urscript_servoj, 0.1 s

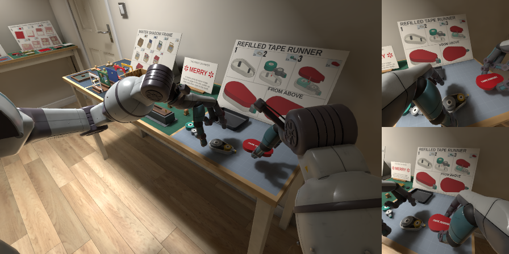R joints 81 42 -36 120 -119 76 -128, 707 -64 71, -11 48 -87, 98 22 0, 23, tips 22 28 153, 22 87 154, 9 55 79. L joints 79 44 -39 132 40 -90 80, 671 99 57, 9 -40 -91, -98 -22 0, 66, tips 21 2 153, 21 -115 155, 8 -54 93. Torso joints 291. Camera 298 -318 466, 46 69 -57, 80 -60 -7
servoj([1.4105, 0.7252, -0.6281, 2.0859, -2.0772, 1.3296, -2.2319]) # right
rq_move(206) # right
set_thumb([0.022, 0.028, 0.153]) # right
set_index([0.022, 0.087, 0.154]) # right
set_middle([0.009, 0.055, 0.079]) # right
servoj([1.3730, 0.7750, -0.6808, 2.3099, 0.7068, -1.5757, 1.3996]) # left
rq_move(113) # left
set_thumb([0.021, 0.002, 0.153]) # left
set_index([0.021, -0.115, 0.155]) # left
set_middle([0.008, -0.054, 0.093]) # left
set_torso([0.291])

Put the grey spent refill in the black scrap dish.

rq_move(239) # right
set_thumb([0.025, 0.057, 0.145]) # right
set_index([0.027, 0.058, 0.146]) # right
set_middle([0.009, 0.055, 0.078]) # right
servoj([1.4238, 0.7555, -0.7202, 2.2994, 0.6998, -1.6569, 1.3762]) # left
rq_move(143) # left
set_thumb([0.021, -0.009, 0.153]) # left
set_index([0.021, -0.105, 0.154]) # left
set_middle([0.008, -0.054, 0.092]) # left
